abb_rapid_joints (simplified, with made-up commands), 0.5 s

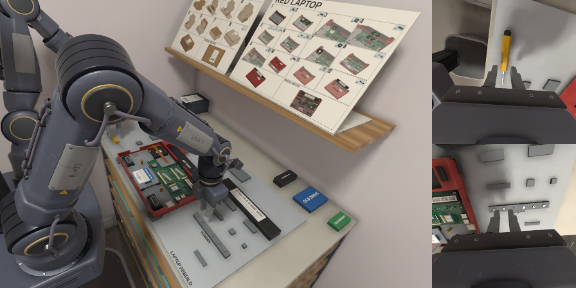R joints -2 24 -8 108 -22 48 9, 429 -262 72, 1 1 -100, 0 -100 -1, 18. L joints -1 12 -17 127 -25 40 102, 327 298 55, 0 0 -100, 99 14 0, 29. Torso joints 457. Base. Camera 134 -632 620, 53 64 -55, 81 -58 10
T_ROB_R: MoveAbsJ [-2.1,23.5,-8.1,108.2,-22.1,48.3,9.1], v10, fine, tool0;
T_ROB_R: g_MoveTo 18.0;
T_ROB_L: MoveAbsJ [-1.4,11.6,-17.0,126.7,-25.4,39.7,102.5], v10, fine, tool0;
T_ROB_L: g_MoveTo 28.9;
Set_torso [457.0];
Set_base [0.0,0.0,0.0];

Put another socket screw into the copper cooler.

T_ROB_R: MoveAbsJ [6.0,25.9,-10.2,108.2,-22.0,43.0,0.5], v150, fine, tool0;
T_ROB_L: MoveAbsJ [-1.4,11.6,-17.0,126.8,-25.4,39.6,102.5], v10, fine, tool0;
Set_base [0.0,-0.1,0.0];
